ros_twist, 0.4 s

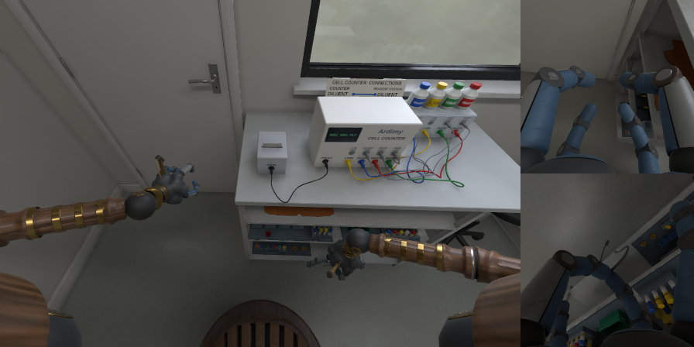R 391 -337 524, 0 0 -100, 100 -3 0, 0, tips 0 -7 164, 116 0 177, 0 10 164, -116 0 177. L 651 307 831, 82 -12 -56, 39 -61 69, 55, tips 0 37 179, 38 0 179, 0 -38 179, -38 0 179. Base. Head 0 50. Camera 111 0 1506, 64 0 -77, 0 -100 0

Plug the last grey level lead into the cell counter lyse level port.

right_twist: {linear: {x: 0.001, y: 0.000, z: 0.093}, angular: {x: 0.00, y: 0.00, z: 0.00}}
right_gripper: {position: 0.000}
right_thumb: {thumb_x: 0.000, thumb_y: 0.000, thumb_z: 0.000}
right_index: {index_x: 0.000, index_y: 0.000, index_z: 0.000}
right_middle: {middle_x: 0.000, middle_y: 0.000, middle_z: 0.000}
right_ring: {ring_x: 0.000, ring_y: 0.000, ring_z: 0.000}
left_twist: {linear: {x: 0.000, y: 0.000, z: 0.094}, angular: {x: 0.00, y: 0.00, z: 0.00}}
left_gripper: {position: 0.055}
left_thumb: {thumb_x: 0.000, thumb_y: 0.000, thumb_z: 0.000}
left_index: {index_x: 0.000, index_y: 0.000, index_z: 0.000}
left_middle: {middle_x: 0.000, middle_y: 0.000, middle_z: 0.000}
left_ring: {ring_x: 0.000, ring_y: 0.000, ring_z: 0.000}
cmd_vel: {linear: {x: 0.000, y: 0.000}, angular: {z: 0.000}}
head: {pan: 0.00, tilt: 0.00}
